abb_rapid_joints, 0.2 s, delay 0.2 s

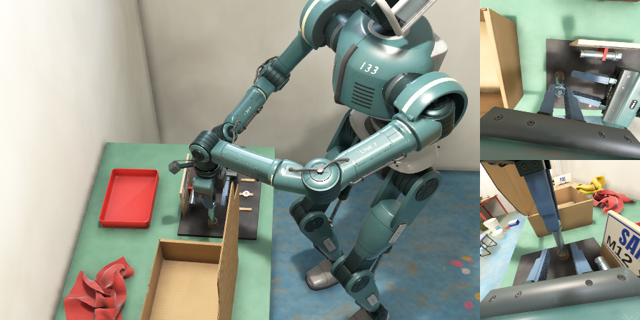R joints 17 27 -36 95 -107 30 -45, 512 -37 65, 54 77 -34, 82 -57 0, 40. L joints 77 4 -84 61 -103 88 15, 534 -8 115, -1 -1 -100, -66 -75 1, 19. Torso joints 431. Base. Camera 919 1006 1413, -29 -62 -73, -89 45 -2
T_ROB_R: MoveAbsJ [16.7,26.9,-36.5,94.6,-107.2,30.2,-44.6], vmax, fine, tool0;
T_ROB_R: g_MoveTo 40.3;
T_ROB_L: MoveAbsJ [76.8,4.4,-83.9,61.2,-103.3,87.8,15.1], vmax, fine, tool0;
T_ROB_L: g_MoveTo 18.7;
Set_torso [431.3];
Set_base [0.0,0.0,0.0];

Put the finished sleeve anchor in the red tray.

T_ROB_R: MoveAbsJ [17.7,25.5,-37.0,92.8,-107.5,30.2,-44.9], vmax, fine, tool0;
T_ROB_L: MoveAbsJ [77.4,4.6,-85.2,61.4,-102.2,86.8,-7.5], vmax, fine, tool0;
T_ROB_L: g_MoveTo 0.4;
Set_base [-0.1,0.1,0.0];
